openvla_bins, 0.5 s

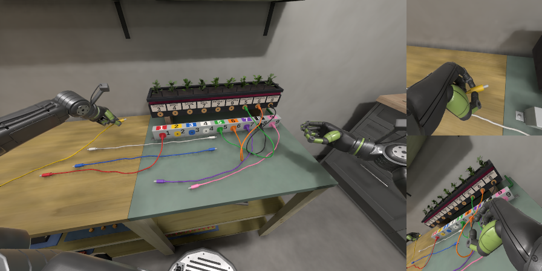R 354 -11 489, -96 4 26, 17 -66 73, 9, tips 17 30 106, 18 65 108, 6 43 74, -9 40 66, -21 39 59. L -393 -57 643, 38 50 78, 67 43 -61, 2, tips 17 -35 106, 18 -58 107, 7 -45 63, -10 -43 56, -22 -42 51. Base. Camera 504, 0 -74 -68

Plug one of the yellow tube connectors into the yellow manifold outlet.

129 129 127 128 130 129 23 128 128 128 128 128 128 128 128 128 128 128 128 128 128 128 176 150 54 128 128 128 0 128 128 128 128 129 127 128 128 128 128 128 128 128 128 128 128 128 128
